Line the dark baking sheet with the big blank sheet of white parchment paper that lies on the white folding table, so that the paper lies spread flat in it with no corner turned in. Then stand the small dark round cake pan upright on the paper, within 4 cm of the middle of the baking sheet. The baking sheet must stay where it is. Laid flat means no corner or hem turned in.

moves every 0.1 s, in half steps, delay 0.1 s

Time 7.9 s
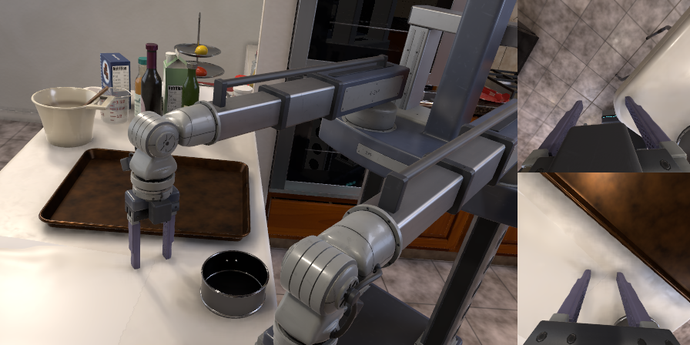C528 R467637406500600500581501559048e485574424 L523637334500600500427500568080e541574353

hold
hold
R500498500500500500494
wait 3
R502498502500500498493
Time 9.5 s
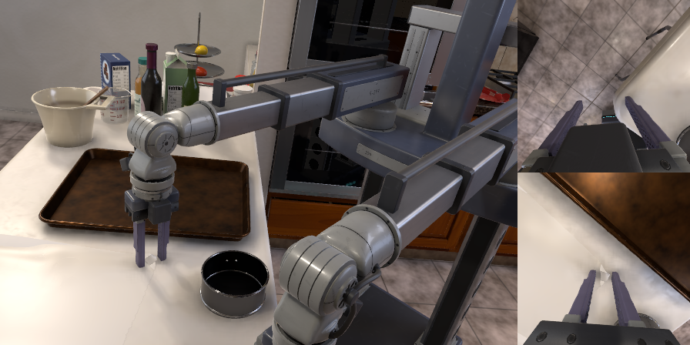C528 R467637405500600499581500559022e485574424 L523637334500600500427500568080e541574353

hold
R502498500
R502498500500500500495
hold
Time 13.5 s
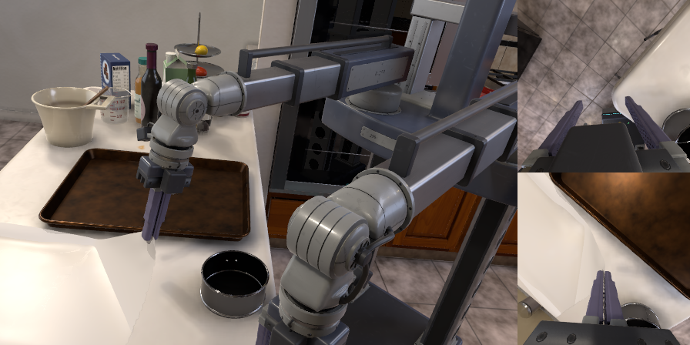C528 R466622405477596484578528557002e499562435 L524625334500600500427500568080e541562353

R494464501477500532500
R493458503476500534500
R493452503476500534500
R492446506476500534500
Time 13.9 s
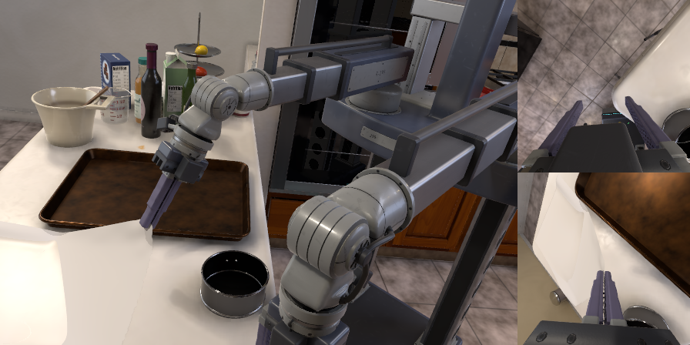C528 R465615406456585469568553550002e510562445 L524625334500600500427500568080e541562353

R492442506476500534500
R490438508476500534500
R488434510477500532500
R484428515476500534500
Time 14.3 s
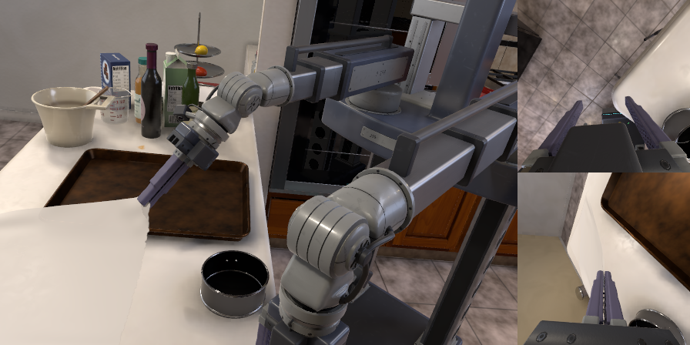C528 R463604407439567457554575539002e518562453 L524625334500600500427500568080e541562353

R482424518476500534500
R478422524476500534500
R474420535477500532500
R476426560479502528500
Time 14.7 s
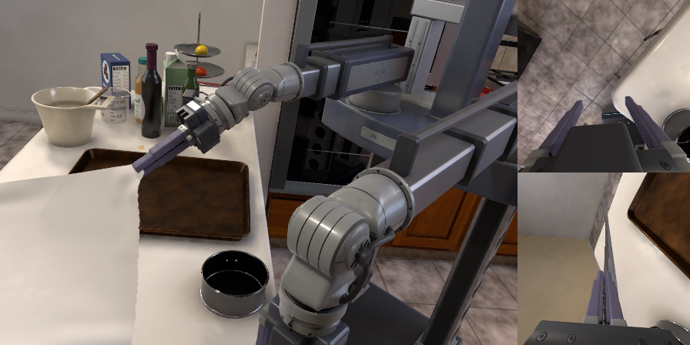C528 R459589411427543447535590526002e522562463 L524625334500600500427500568080e541562353

R483438584483502523500
R489466602
R491496607500502502500
R488530602511502488500
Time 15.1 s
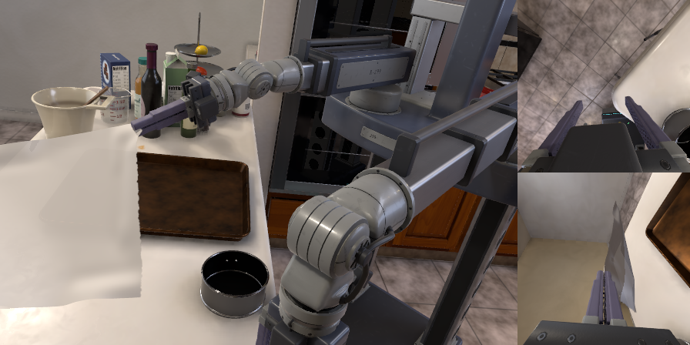C528 R455580428422528444523596516002e524562480 L524625334500600500427500568080e541562353

R487558593518502475500
R490574590521502470500
R497576587523500468500
R509574578524500466500
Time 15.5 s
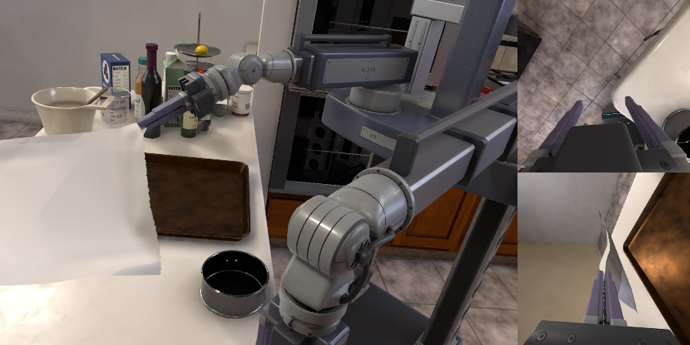C528 R453591447428547449538588527002e520562492 L524625334500600500427500568080e541562353

R522570564524500466500
R533568554524502466500
R541564548524500466500
R547558545524498466500
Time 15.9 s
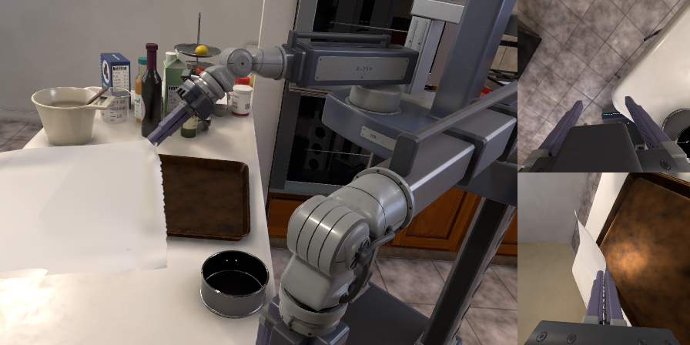C528 R458605460441569459557572540002e517562496 L524625334500600500427500568080e541562353

R553554547524498466500
R557550550524498466500
R559542548523496468500
R559538550525496469500
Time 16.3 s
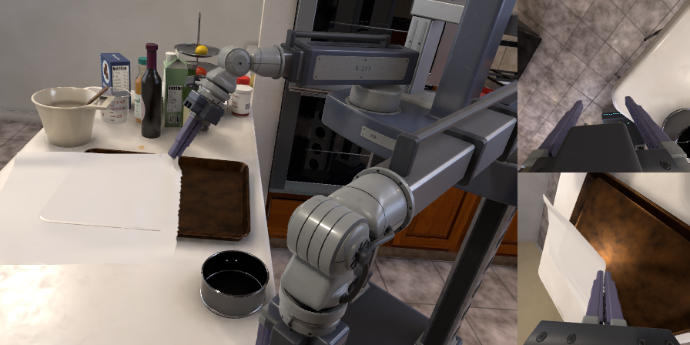C528 R468616470460587471570550551002e517562498 L524625334500600500427500568080e541562353

R560532552525496469500
R563528557526496467500
R565520558524496466500
R565514558523494468500
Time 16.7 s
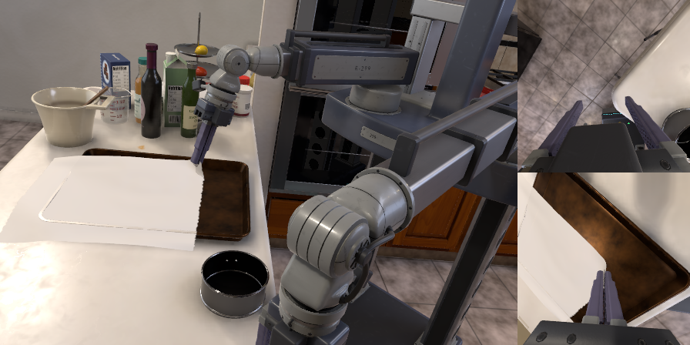C528 R481623481481597486576524560002e516562499 L524625334500600500427500568080e541562353

R563508555523494468500
R560502552521494470500
R553498547516494473500
R541496538511494480500
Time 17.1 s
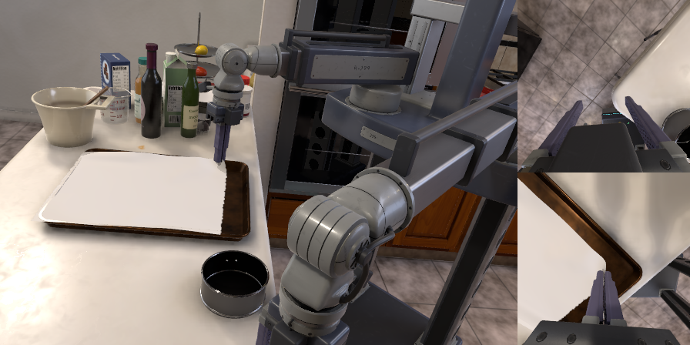C528 R493625492502600500576498565002e515562501 L524625334500600500427500568080e541562353

R529496525505494485500
R515496514
hold
hold
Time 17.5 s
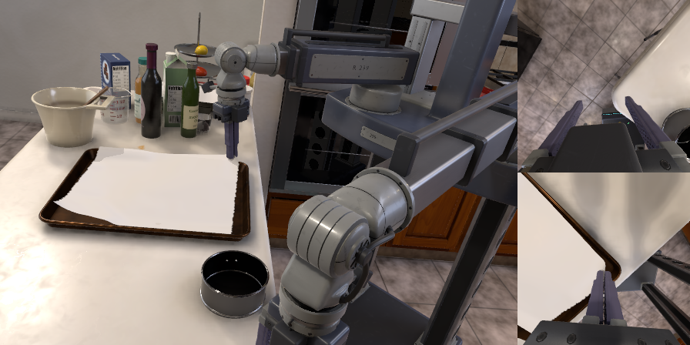C528 R498624496511599504574489567002e515562502 L524625334500600500427500568080e541562353

hold
hold
hold
hold
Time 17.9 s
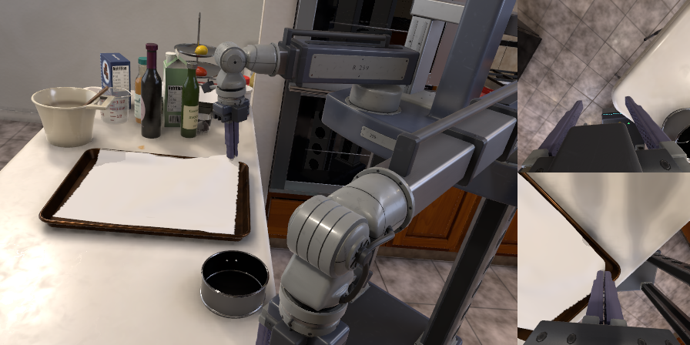C528 R498624496511599504574489567002e515562502 L524625334500600500427500568080e541562353

hold
hold
hold
hold
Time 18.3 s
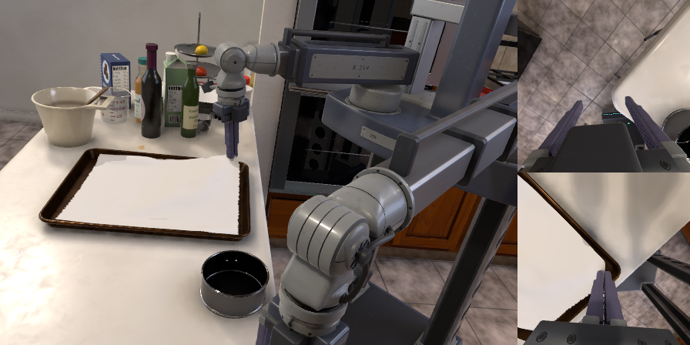C528 R498624496511599504574489567002e515562502 L524625334500600500427500568080e541562353

hold
hold
R502498500500500498526
hold
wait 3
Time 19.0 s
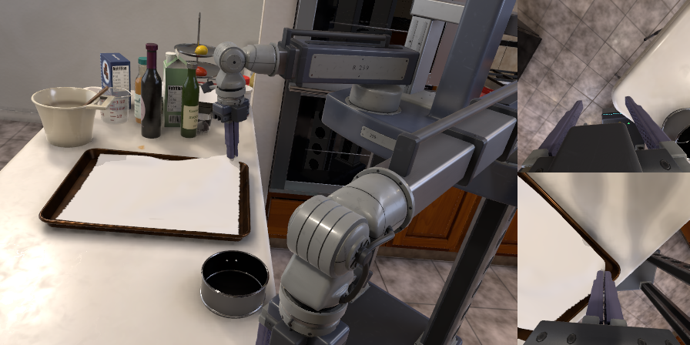C528 R498624496512599504573489567006e515562502 L524625334500600500427500568080e541562353

hold
hold
hold
hold
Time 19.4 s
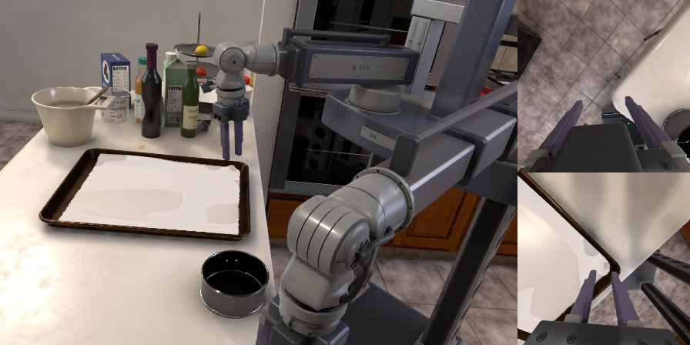C528 R498624496512599504573489567028e515562502 L524625334500600500427500568080e541562353

hold
hold
hold
hold
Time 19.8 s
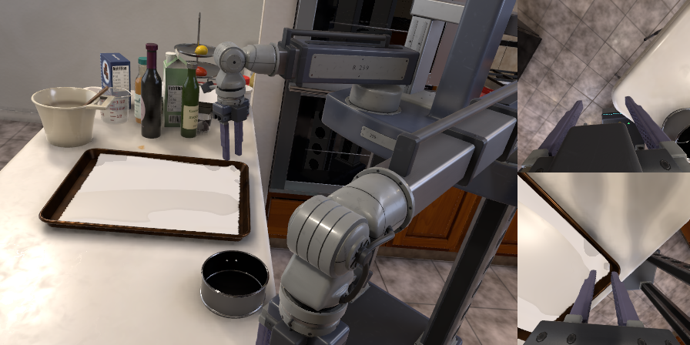C528 R498624496512599504573489567028e515562502 L524625334500600500427500568080e541562353

R491500486497500505516
R483500474493500511500
R482500471492500510500
R486500479492502508500
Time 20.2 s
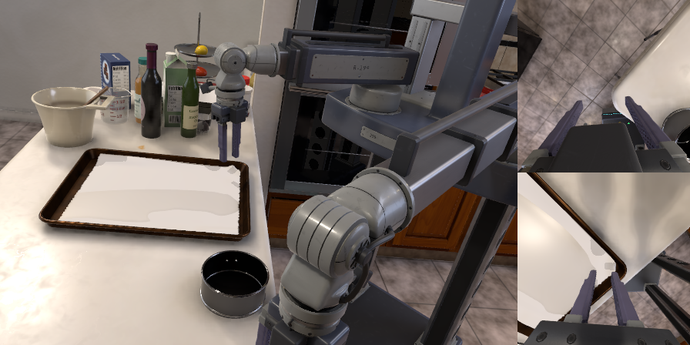C528 R496624492507600501574495567034e515562501 L524625334500600500427500568080e541562353

R490498488
hold
R500498498
hold
hold
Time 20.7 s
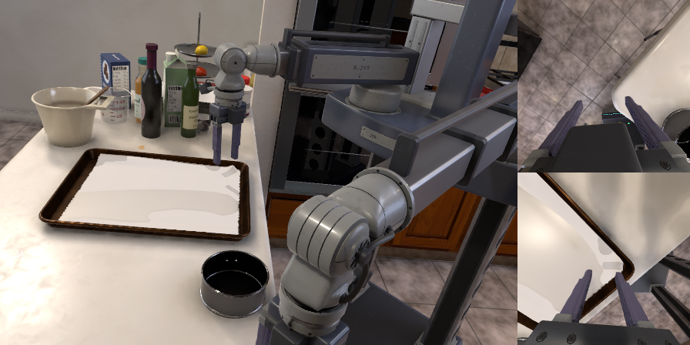C528 R494625490505600498575498567044e515562500 L524625334500600500427500568080e541562353

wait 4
R500508500e500510500 L500508500e500510500
R500524500e500526500 L500524500e500526500
R502540500e502540500 L500540500e500540500
R502542500e502544500 L500542500e500544500
